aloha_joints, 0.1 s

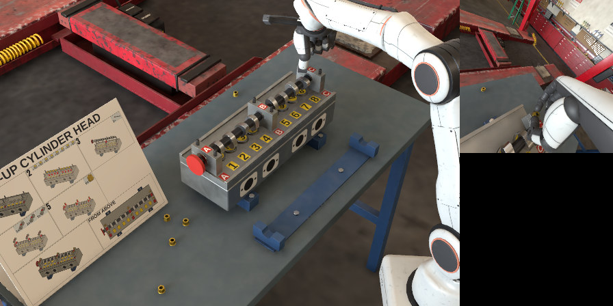R joints 57 21 84 -46 57 40, 373 -615 186, 0 0 -100, -12 -99 0, 5, tips 25 47 155, 25 83 157, 9 63 99, -14 58 88, -31 58 80. Torso joints 416. Base. Camera 478 805 1178, 5 -73 -68, -100 -7 0
[1.001, 0.370, 1.474, -0.801, 0.992, 0.693, 0.03, 0.025, 0.047, 0.155, 0.025, 0.083, 0.157, 0.009, 0.063, 0.099, -0.014, 0.058, 0.088, -0.031, 0.058, 0.080, 0.416, 0.000, 0.000, 0.000]

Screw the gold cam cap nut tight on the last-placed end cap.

[1.000, 0.370, 1.474, -0.802, 0.992, 0.694, 0.05, 0.018, 0.046, 0.155, 0.031, 0.083, 0.157, 0.009, 0.063, 0.098, -0.014, 0.058, 0.088, -0.030, 0.058, 0.079, 0.416, 0.000, 0.000, 0.000]
